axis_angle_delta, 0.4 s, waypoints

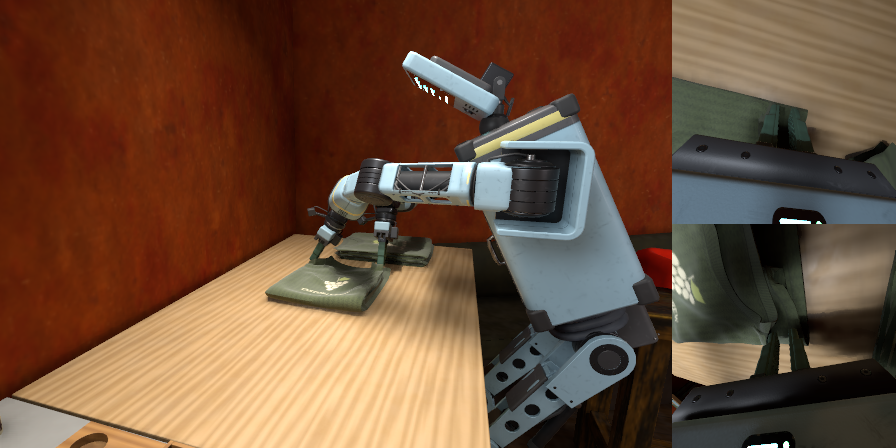R 407 -114 42, 0 38 -93, 0 -93 -38, 15. L 632 -105 39, 50 2 -87, 0 -100 -2, 15. Base. Camera 190 1065 427, 29 -93 -21, -95 -30 1

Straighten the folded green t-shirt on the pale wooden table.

right position: 0.1 -2.7 0.1; rotation: -1.00 -0.01 0.00 6.4; gripper: 2.2
left position: 0.0 -2.5 0.3; rotation: -1.00 0.01 -0.04 8.8; gripper: 2.2
